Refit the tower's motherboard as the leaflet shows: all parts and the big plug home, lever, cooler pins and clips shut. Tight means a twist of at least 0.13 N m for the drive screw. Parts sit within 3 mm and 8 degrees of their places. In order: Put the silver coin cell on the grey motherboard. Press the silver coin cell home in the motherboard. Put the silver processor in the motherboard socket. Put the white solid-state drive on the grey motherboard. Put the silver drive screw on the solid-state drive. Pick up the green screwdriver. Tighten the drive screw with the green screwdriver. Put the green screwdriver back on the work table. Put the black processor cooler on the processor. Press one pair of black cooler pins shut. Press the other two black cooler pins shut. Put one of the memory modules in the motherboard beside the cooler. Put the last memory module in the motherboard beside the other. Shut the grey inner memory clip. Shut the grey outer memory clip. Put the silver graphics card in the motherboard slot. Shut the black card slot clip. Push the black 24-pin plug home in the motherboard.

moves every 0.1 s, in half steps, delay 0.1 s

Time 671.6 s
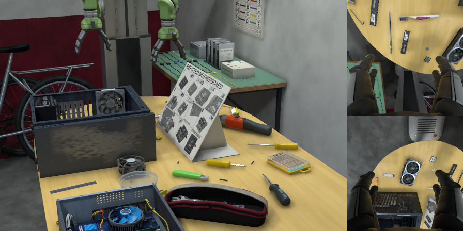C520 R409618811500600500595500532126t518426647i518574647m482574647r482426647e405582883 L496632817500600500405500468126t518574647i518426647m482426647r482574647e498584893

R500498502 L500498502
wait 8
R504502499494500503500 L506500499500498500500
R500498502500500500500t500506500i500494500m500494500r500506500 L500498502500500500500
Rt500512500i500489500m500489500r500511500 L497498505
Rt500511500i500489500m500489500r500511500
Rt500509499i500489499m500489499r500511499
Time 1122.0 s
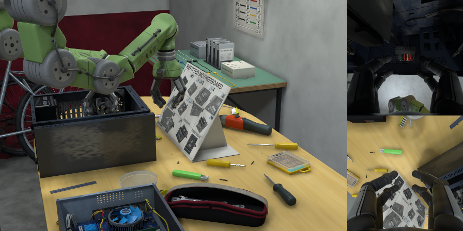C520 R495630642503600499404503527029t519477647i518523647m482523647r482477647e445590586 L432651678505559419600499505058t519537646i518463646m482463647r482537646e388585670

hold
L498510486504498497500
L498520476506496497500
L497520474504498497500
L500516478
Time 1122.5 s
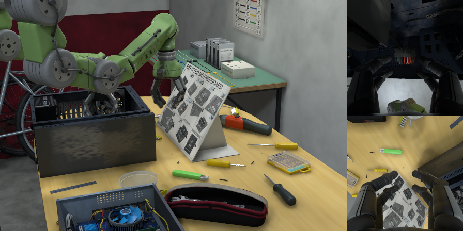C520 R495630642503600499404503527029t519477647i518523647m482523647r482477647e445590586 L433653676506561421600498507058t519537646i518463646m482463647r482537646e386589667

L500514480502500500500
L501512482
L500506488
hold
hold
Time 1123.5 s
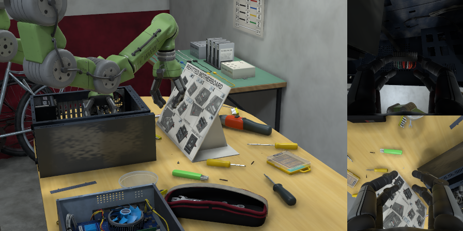C520 R495630642503600499404503527029t519477647i518523647m482523647r482477647e445590586 L433657672507562422600497507048t519531647i518467647m482473647r482526646e384593663

Lt500488497i500518495m500512496r500488496
Lt500478492i500533488m500525489r500476489
Lt500470489i500542483m500534483r500467484
Lm500523488r500477489
Lt500469488i500543482m500515492r500485493
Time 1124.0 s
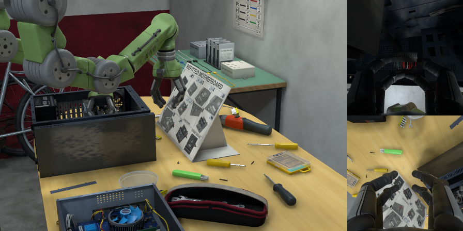C520 R495630642503600499404503527029t519477647i518523647m482523647r482477647e445590586 L433657672507562421600497507046t519530646i518468646m482495639r482506639e384593663

Lm500515493
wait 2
Lm500486505r500514505
hold
Lm500486505r500514505
Lm500486504r500514504
Lm500488502r500512502
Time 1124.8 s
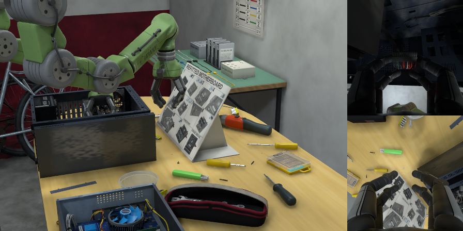C520 R495630642503600499404503527029t519477647i518523647m482523647r482477647e445590586 L433657672507562421600497507045t519529646i518468646m482482645r482519645e384593663

hold
Lm500495500
hold
hold
L497502507513500502500
L494504513527502505500
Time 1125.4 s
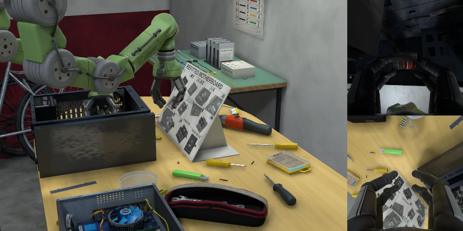C520 R495630642503600499404503527029t519477647i518523647m482523647r482477647e445590586 L433657672507562421600497507045t519529646i518468646m482471646r482529646e384593663

L497504515532502507500
L499504516531502505500
L503506516533504502500
L504510513533504502500
L506510513533502502500
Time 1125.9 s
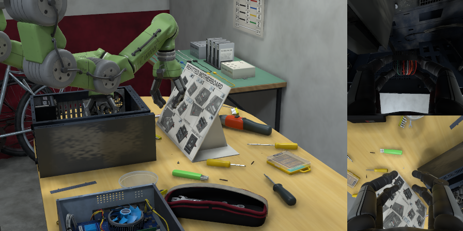C520 R495630642503600499404503527029t519477647i518523647m482523647r482477647e445590586 L432659676503579439600500505045t519529646i518468646m482471646r482529646e381595656

L508510513533502502500
L508510513533504500500
L508508511531504501500
L503504508518502501500
hold
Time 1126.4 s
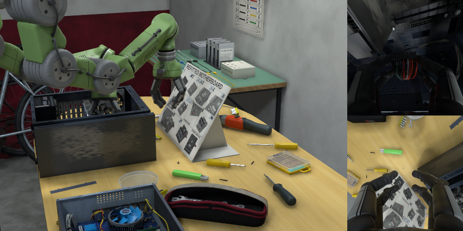C520 R495630642503600499404503527029t519477647i518523647m482523647r482477647e445590586 L435662681501594465600500502045t519529646i518468646m482471646r482529646e378598649

hold
hold
Lm500506502r500494502
Lm500511499r500490499
Lm500512499r500489499
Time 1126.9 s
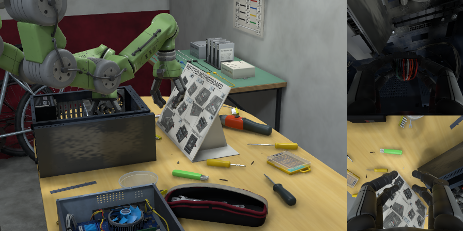C520 R495630642503600499404503527029t519477647i518523647m482523647r482477647e445590586 L435663682500595470600500502045t519529646i518468646m482472647r482528647e378599649

Lm500513497r500488498
L500500498m500511497r500489498
Lm500511497r500489498
Lm500510497r500489497
hold
